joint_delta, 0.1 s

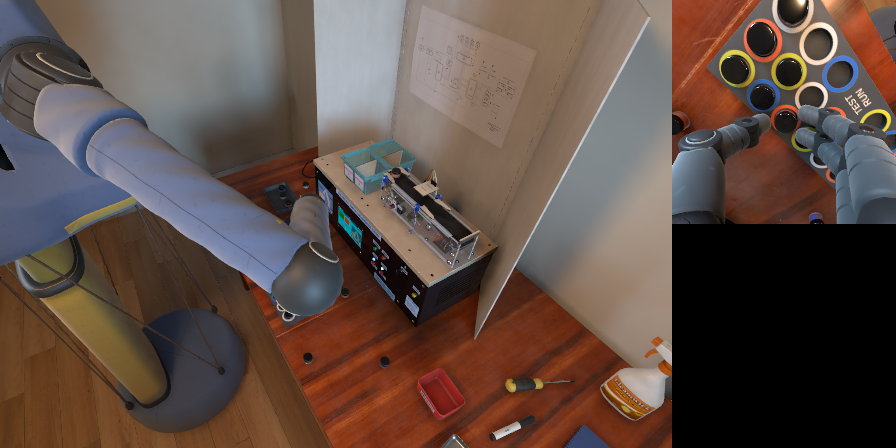R joints 51 66 -93 118 -60 -32 7, 459 -387 40, 1 0 -100, -61 79 0, 30, tips 0 -27 176, 15 26 178, -15 26 178. Torso joints 897. Base. Camera 91 -1060 1077, 43 56 -71, 80 -60 1

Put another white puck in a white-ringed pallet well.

R511502506522474501527499t500500500i500500500m500500500 B500500500
